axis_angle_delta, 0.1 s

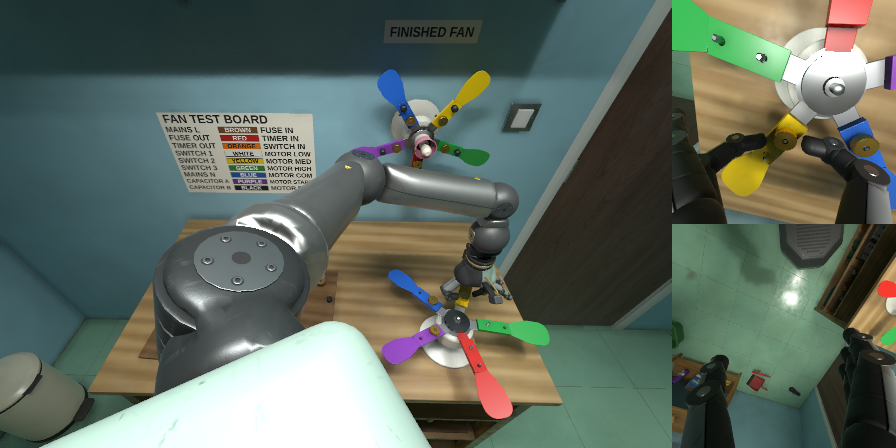R 522 -270 453, 0 0 -100, 0 100 0, 126, tips 0 -75 145, 23 74 147, 0 74 147, -23 74 147. L 592 325 118, 7 -3 -100, -94 34 -8, 35, tips 0 27 128, 23 -102 129, 0 -25 130, -23 -103 129. Base. Head 64 42. Camera 93 75 786, 32 66 -67, 90 -44 0

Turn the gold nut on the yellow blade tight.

right position: 0.0 0.0 0.0; rotation: 0.41 -0.91 -0.02 0.1
left position: 0.1 0.1 -0.1; rotation: 0.00 0.00 1.00 27.6; thumb: 0.0 0.0 0.0; index: 0.0 0.0 0.0; middle: 0.0 0.0 0.0; ring: 0.0 0.0 0.0
base: 0.0 0.0 0.0
